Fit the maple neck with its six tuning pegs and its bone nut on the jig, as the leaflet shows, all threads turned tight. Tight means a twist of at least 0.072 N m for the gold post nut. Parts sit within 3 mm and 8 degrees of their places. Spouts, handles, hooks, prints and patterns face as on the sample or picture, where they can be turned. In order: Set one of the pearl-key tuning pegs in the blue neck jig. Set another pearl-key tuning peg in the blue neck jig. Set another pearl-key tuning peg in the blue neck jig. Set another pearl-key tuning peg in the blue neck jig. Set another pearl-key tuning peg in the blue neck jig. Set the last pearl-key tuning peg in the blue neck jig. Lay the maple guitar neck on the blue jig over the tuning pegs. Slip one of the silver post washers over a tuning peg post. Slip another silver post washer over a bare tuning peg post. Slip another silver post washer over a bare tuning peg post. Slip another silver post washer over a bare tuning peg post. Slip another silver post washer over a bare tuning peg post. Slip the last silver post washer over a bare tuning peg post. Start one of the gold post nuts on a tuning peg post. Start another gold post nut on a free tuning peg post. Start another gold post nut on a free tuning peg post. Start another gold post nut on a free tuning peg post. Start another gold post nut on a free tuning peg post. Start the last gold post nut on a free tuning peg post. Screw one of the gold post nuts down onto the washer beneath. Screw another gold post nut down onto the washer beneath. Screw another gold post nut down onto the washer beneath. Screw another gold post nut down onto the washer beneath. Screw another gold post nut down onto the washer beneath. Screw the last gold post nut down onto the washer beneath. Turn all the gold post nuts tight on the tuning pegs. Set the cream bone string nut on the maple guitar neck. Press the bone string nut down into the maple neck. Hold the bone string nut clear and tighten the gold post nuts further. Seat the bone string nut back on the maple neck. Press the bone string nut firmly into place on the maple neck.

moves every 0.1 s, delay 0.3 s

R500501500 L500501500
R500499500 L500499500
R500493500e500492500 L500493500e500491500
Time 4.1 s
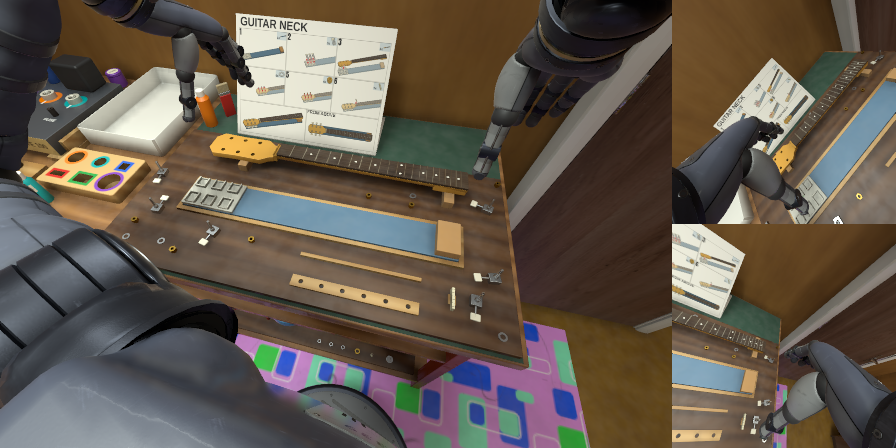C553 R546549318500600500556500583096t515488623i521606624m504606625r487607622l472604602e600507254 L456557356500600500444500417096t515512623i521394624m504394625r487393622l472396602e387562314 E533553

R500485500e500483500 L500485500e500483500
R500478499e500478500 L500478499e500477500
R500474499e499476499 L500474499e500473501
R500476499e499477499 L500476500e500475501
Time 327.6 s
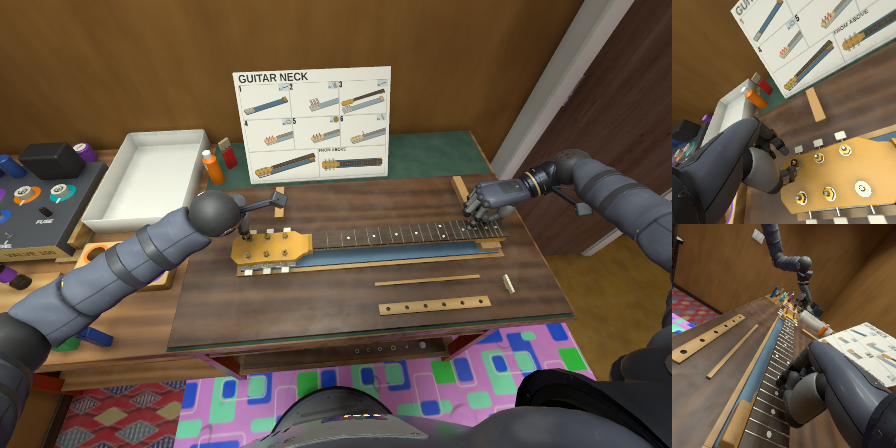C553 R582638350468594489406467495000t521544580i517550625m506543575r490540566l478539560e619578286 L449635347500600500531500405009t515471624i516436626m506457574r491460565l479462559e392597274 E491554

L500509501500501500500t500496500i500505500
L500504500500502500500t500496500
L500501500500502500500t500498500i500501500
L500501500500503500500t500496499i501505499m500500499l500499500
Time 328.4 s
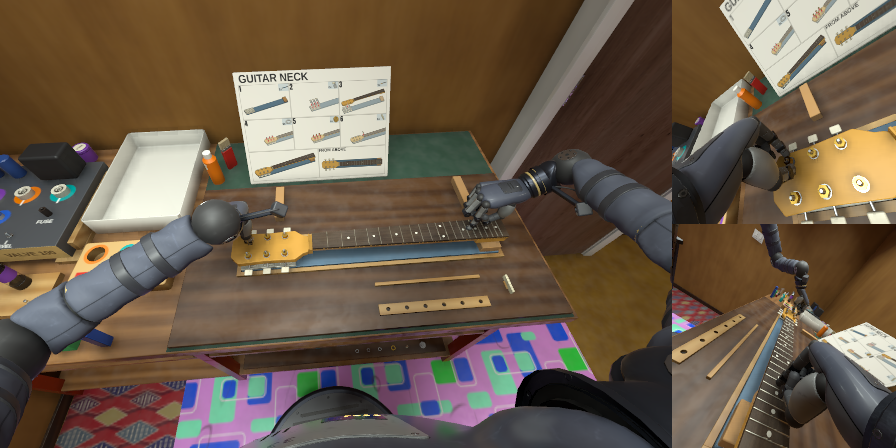C553 R582638350468594489406467495000t521544580i517550625m506543575r490540566l478539560e619578286 L449640347500600500524500403002t515466624i516442626m506457573r491460565l479461559e390597272 E491554

L500501500500551499500m500500497l501500498e478468499
Ri498504500 L501502500500547499500i502512496m500500497r499500497l500500498e483460509
L500502500500543499500m500500497r499500497l500500498e490459517
L499502501499539500500e498470517
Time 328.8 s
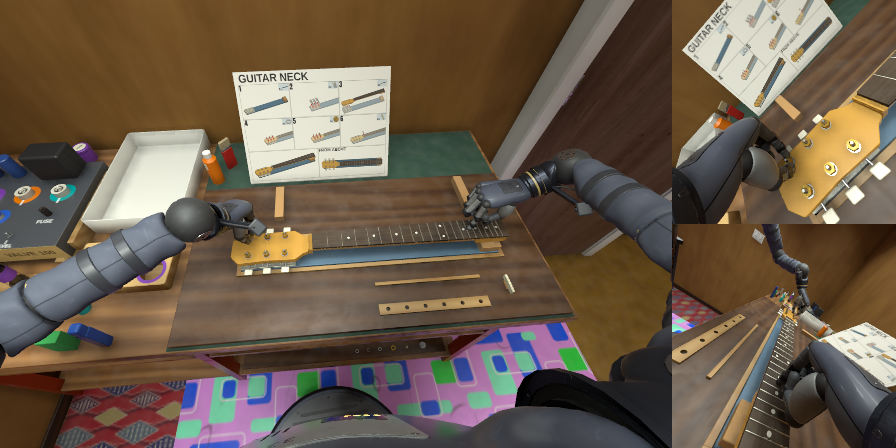C553 R582638350468594489406467495000t521544580i517550625m506543575r490540566l478539560e619578286 L449640347499600500457499410001t516465624i516443625m507456569r491460561l480461556e381586270 E491554

L499502501499537500500m500500497r500499498l500499498
L500502500500539500500
L500502500500542499500
L501502500499544499500t499489497m500499498r500499499l500499498
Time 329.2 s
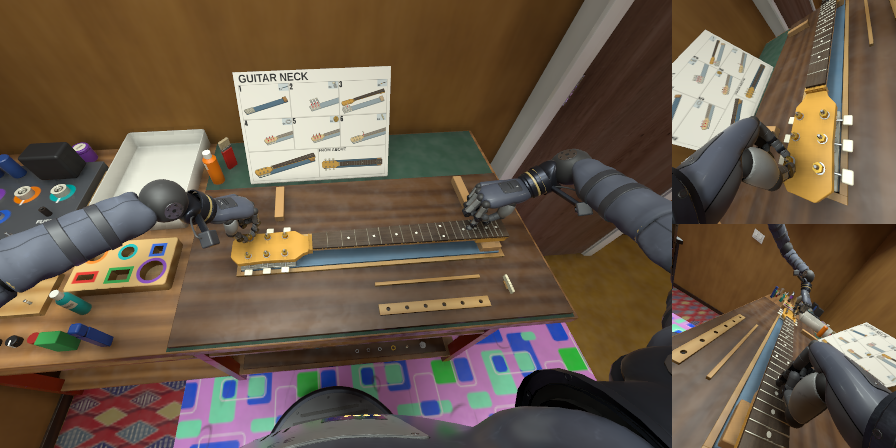C553 R582638350468594489406467495000t521544580i517550625m506543575r490540566l478539560e619578286 L449640347499600500414499449001t517465624i516443625m507456566r490460559l479460553e379574276 E491554

L501502500499546500500
Ri498505501 L500502500499548501500e533499533
L500502500499551501500t499490497i502511496r500499499
L500502500499554501500t499491497l500499500
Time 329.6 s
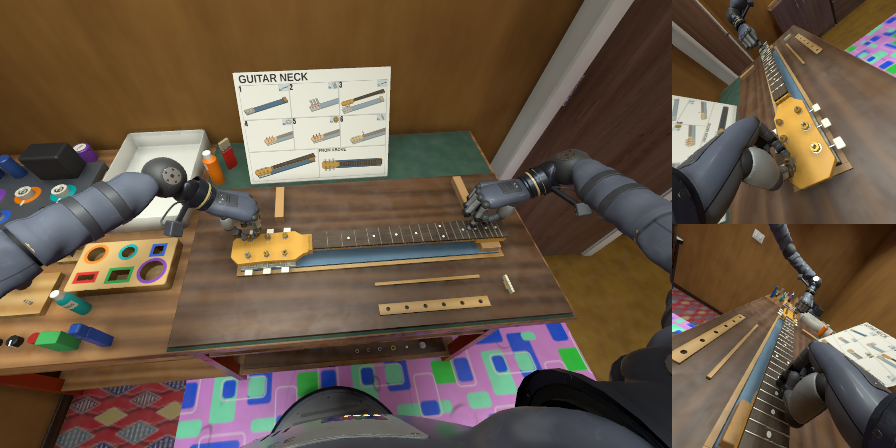C553 R582638350468594489406467495000t521544580i517550625m506543575r490540566l478539560e619578287 L449640347500600501400500510001t517465624i516443625m507455563r490459557l478459551e388577285 E491554

L500502500499556501500t498493498i501509497r499499499e547491532
L500502500499558501500r499499499
L500502500500559501500t498494498i501508497
L500502500500559501500r500499500
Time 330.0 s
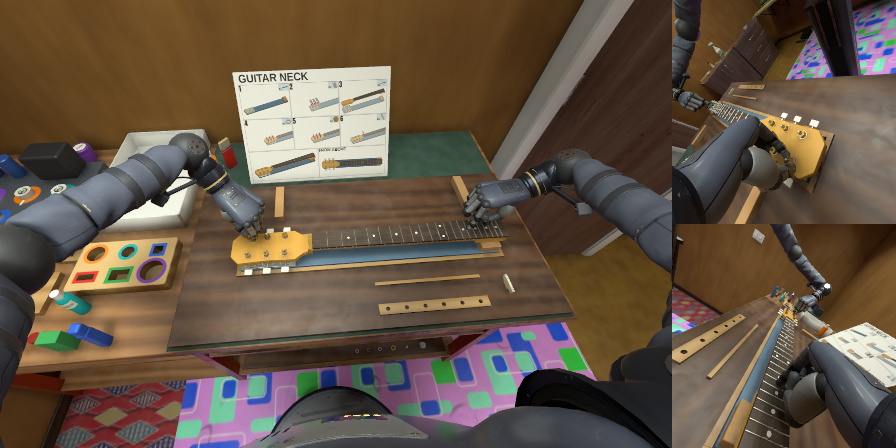C553 R582638350468594489406467495000t521544580i517550625m506543575r490540566l478539560e619578286 L449640347501600501428500569001t517465624i516442625m507455563r490458556l478458551e406575299 E491554

L499502500499557501500t498495498e526489512
L499502500499547502500t499494498i502509497
L500501500500533502500i501507498
L500501500500517501500t500498500i500502500
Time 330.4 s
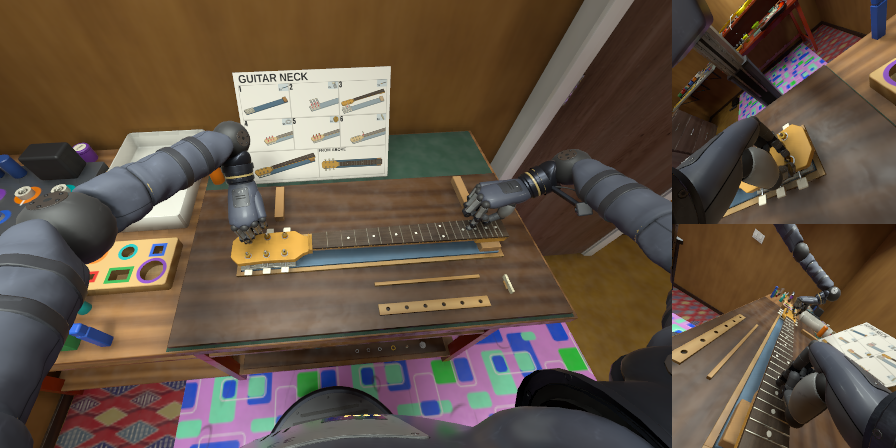C553 R582638350468594489406467495000t521544580i517550625m506543575r490540566l478539560e619578287 L449640347502600501505499600002t516465624i516442625m507455563r490457556l478458551e420571306 E491554

L500501501t501501500i500499500
Lt501502500i500498500
Lt501503500i500497500
Lt500503500i499497500
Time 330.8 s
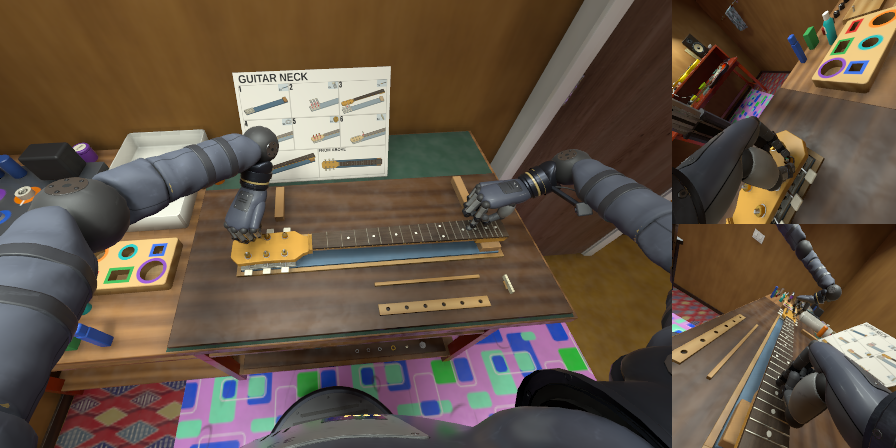C553 R582638350468594489406467495000t521544580i517550625m506543575r490540566l478539560e619578286 L449640346501600500544500590003t515466624i516442626m507455563r490457556l478458551e422569307 E491554

hold
hold
hold
hold
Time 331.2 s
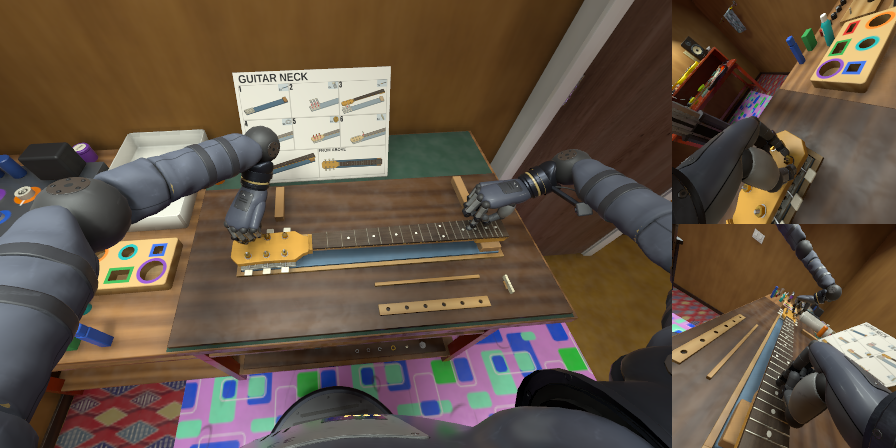C553 R582638350468594489406467495000t521544580i517550625m506543575r490540566l478539560e619578286 L449640346500600500544500590008t516469624i515437626m507455563r490457556l478458551e422569307 E491554

hold
L500501499500489500500
L500501499500476500500
L499501500500462500500m500501503r500501502l500501501
Ri499504500 L500502501500452500500t500501500i500499500m500503504r500503504l501502505e485506494
L500502501500447500500t499501500m500501507r500501503l501503504
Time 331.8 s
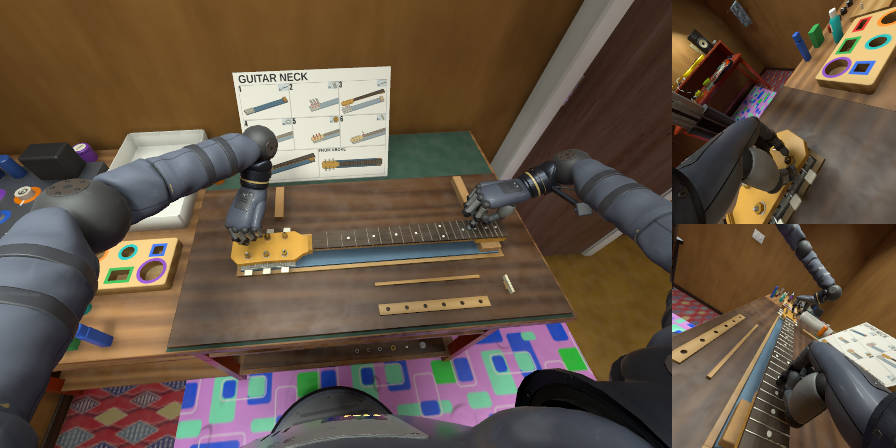C553 R582638350468594489406467495000t521544580i517551625m506543575r490540566l478539560e619578286 L449640346500600500528500596008t516469624i515437626m507455563r490457556l478458551e421571306 E491554

L500501501500446500500m500500504r500501506l501501505
Ri499503500 L499502501500447500500m500500503l500501504
Ri499503500 L499502501500448500500m500500502r500501503l500500502e458507474
L500501500501449500500r500500501l500500501
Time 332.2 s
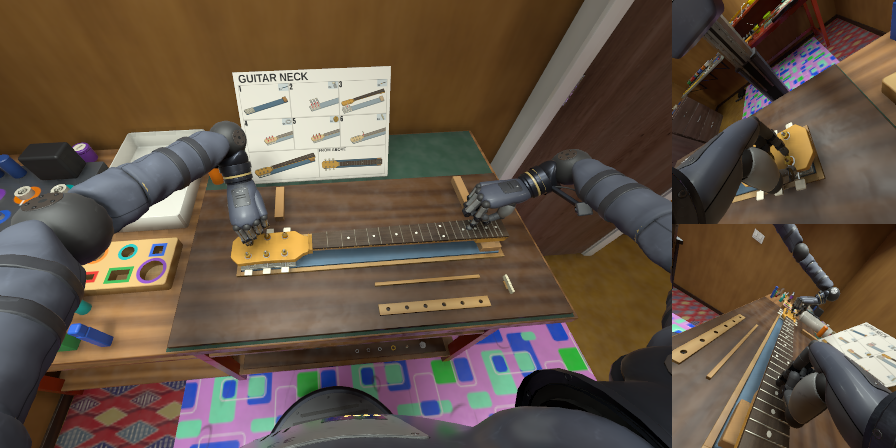C553 R582638350468594489406467495000t521544580i517550625m506543575r490540566l478539560e619578286 L449640346500600500455500589009t515470624i515436626m507457569r490459561l479461556e411574302 E491554

L500502500501451499500m499499502e459504469
L500502500501454499500i499499500
Ri499504500 L500502500500456500500m500499502r500500501
L501502500500459500500e474496474
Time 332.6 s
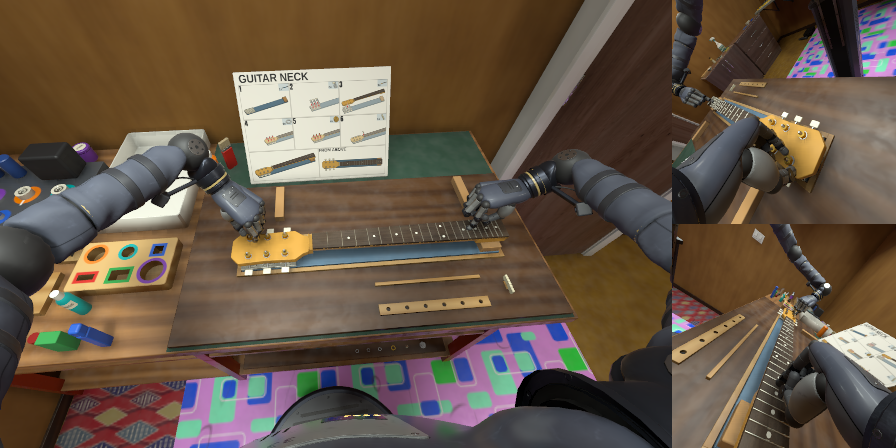C553 R582638350468594489406467495000t521544580i517549625m506543575r490540566l478539560e619578286 L449640347500600500403500526009t515470624i515436626m506457571r490460564l478461558e394576290 E491554

Ri499504501 L501502500501460500500
Ri499505501 L500502501501462500500i500499500
L500502500500463499500
Ri498505501 L500502500500464500500e491502486
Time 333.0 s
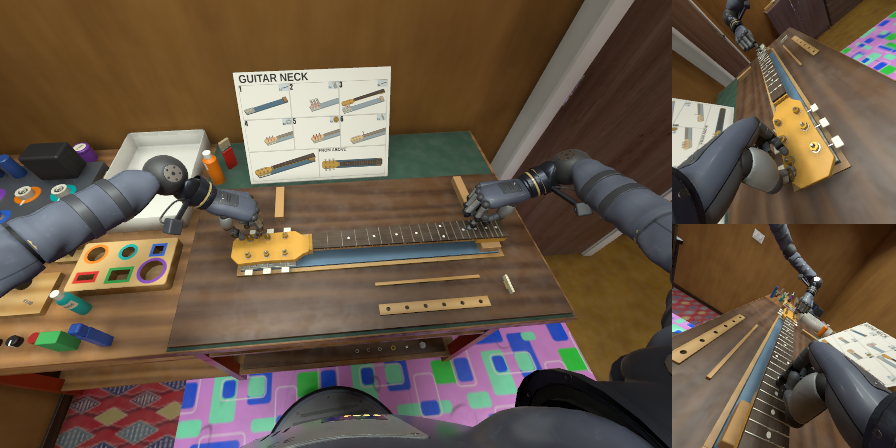C553 R582638350468594489406467495000t521544580i517550625m506543575r490540566l478539560e619578287 L449640347499600500404499473009t515470624i515436625m507456573r490460565l478461558e382575280 E491554

L500502500500464500500e497518485
L501502501500461500500e504534482
Ri498505501 L499502501500456500500e511538486
L499502501500451500500
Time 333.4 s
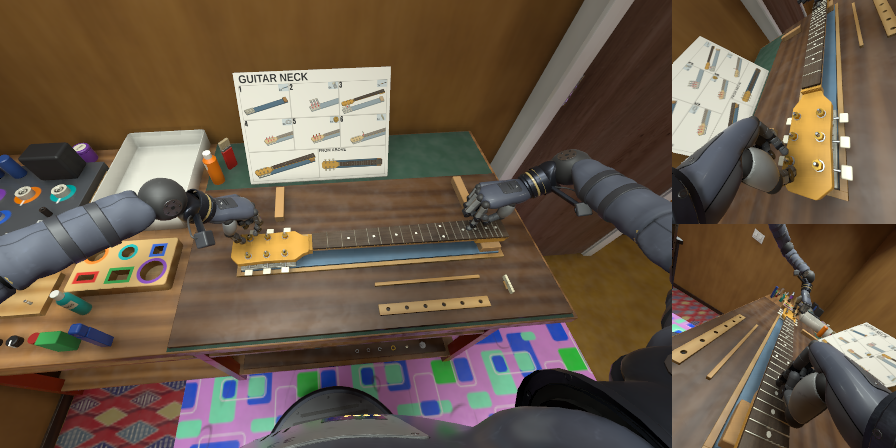C553 R582638350468594489406467495000t521544580i517550625m506543575r490540566l478539560e619578286 L449640346500600500431500428009t515470624i515436625m507456573r490460565l478461558e378577273 E491554

L499502501500448501500
L500501501500447501500
L500501501500446501500l501500501
L500502500500450501500t500496500i500505500m499500501r500500501
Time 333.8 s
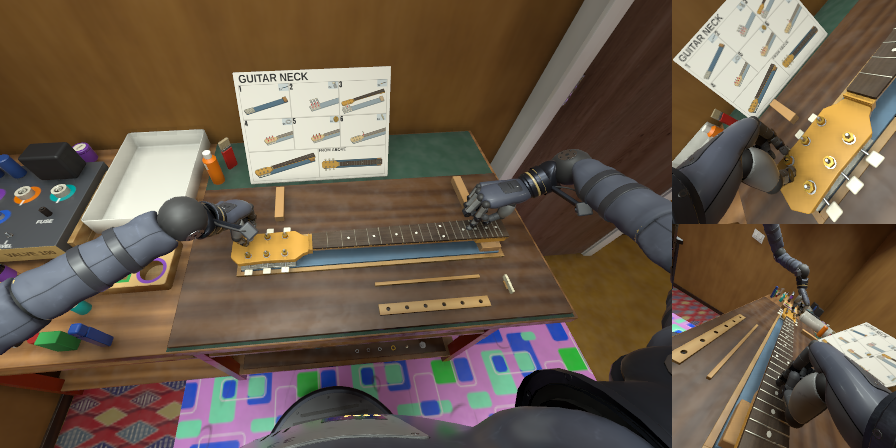C553 R582638350468594489406467495000t521544580i517550625m506543575r490540566l478539560e619578287 L449640346501600500493500400010t515470624i515435625m507456573r490460565l478461558e384591270 E491554

L500502500499461501500e533514518
L500502500499475501500i500505500m500500501
L500502500499489501500t501500500
L500502500499502501500t501496499i501505498m500500499r500500499l500500499
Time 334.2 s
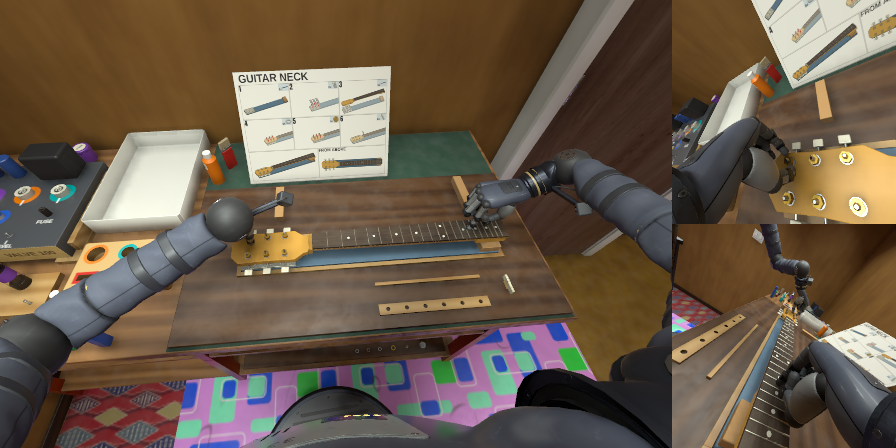C553 R582638350468594489406467495000t521544580i517551625m506543575r490540566l478539560e619578286 L448640346501600500562500422005t515467624i515439625m506456574r490460566l479461559e399601276 E491554

L500502500500516501500t501491497i502509496m500500497r500500497l500500497
Ri499504500 L500502501500529500500t501487496i502512496
L500502501499542500500m500500497r500500497l501500497
L500502501499551500500m500500497r500500497e461474483
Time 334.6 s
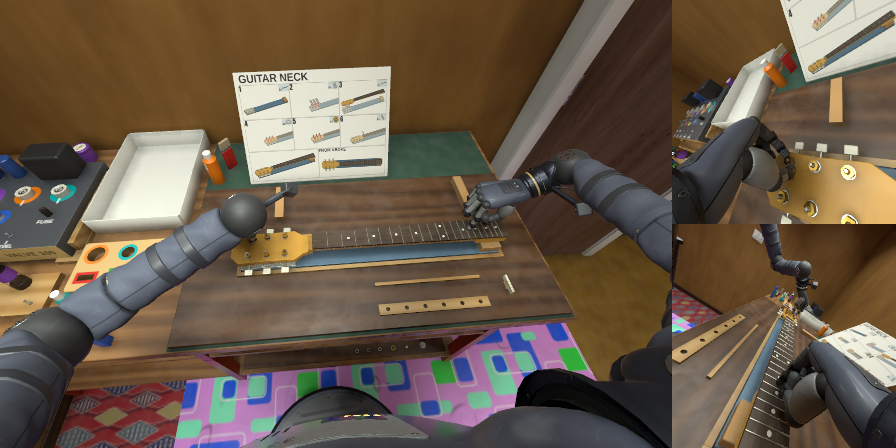C553 R582638350468594489406467495000t521544580i517551625m506543575r490540566l478539560e619578286 L449640346500600500558500419002t515466624i516442624m506456573r490460565l479461558e399601277 E491554

L500502500500553499500m500500497l501499498
L500502500500551499500m500500497r500500497l500500498
L500502500500549499500m500500497l500500498
L501503500499547499500m500500497r500499497l500500498e486471505
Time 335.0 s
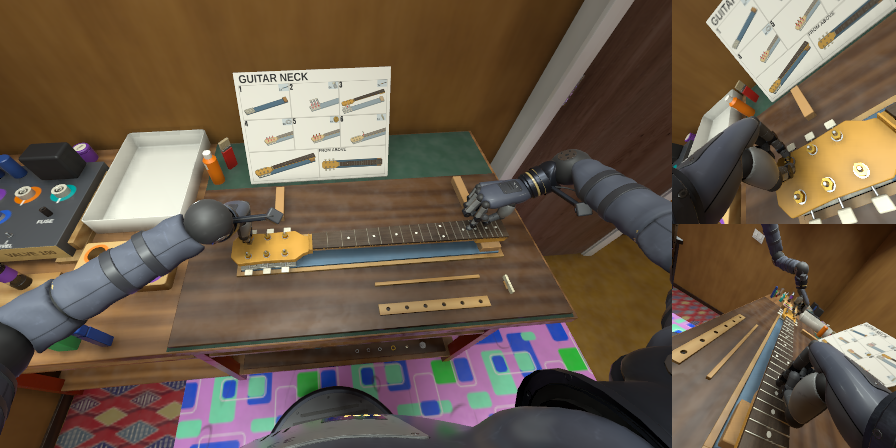C553 R582638350468594489406467495000t521544580i517550625m506543575r490540566l478539560e619578287 L449640347499600500484500401001t516465624i516443625m506456569r490460561l479460555e385592271 E491554

L500502500499543499500
L500502500500540499500m500500497r500499498l500499499
Ri499504500 L500502500500539499500
L500502500499540500500
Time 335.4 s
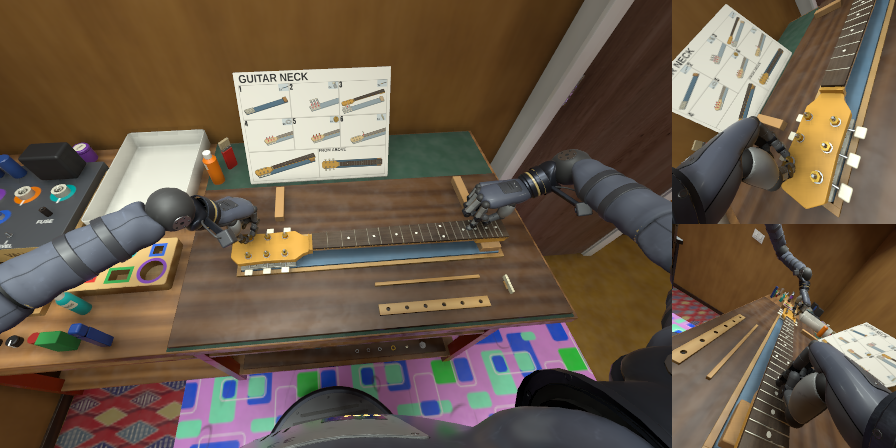C553 R582638350468594489406467495000t521544580i517550625m506543575r490540566l478539560e619578286 L449640347499600500432499427001t516465624i516443625m506456566r490459558l479460552e379581272 E491554

L500502500499540500500m500499499r499499499l500499499
L501502500500541500500
L500502500500542500500
L500502500500543500500
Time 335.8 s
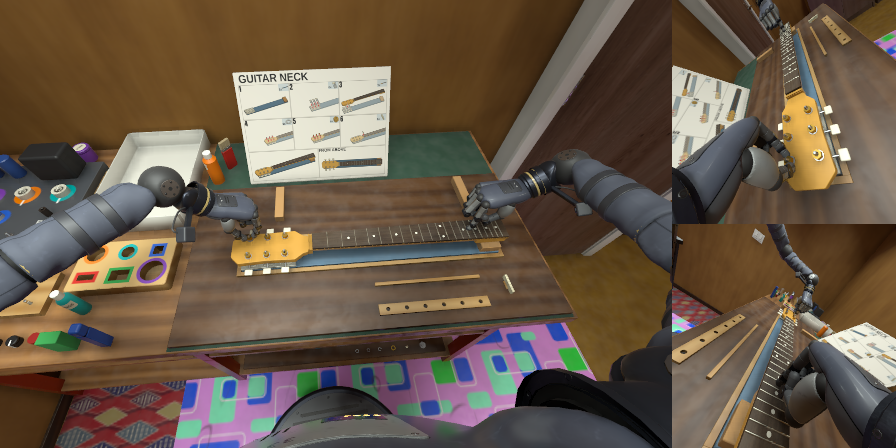C553 R582638350468594489406467495000t521544580i517550625m506543575r490540566l478539560e619578286 L449640347500600500403500476001t516465624i516442625m507455563r490458557l478459552e383580278 E491554

L500502500500546500500
L500502500500549500500e537490534
Ri499505501 L500502500500551501500
L500502500500552501500e541486530
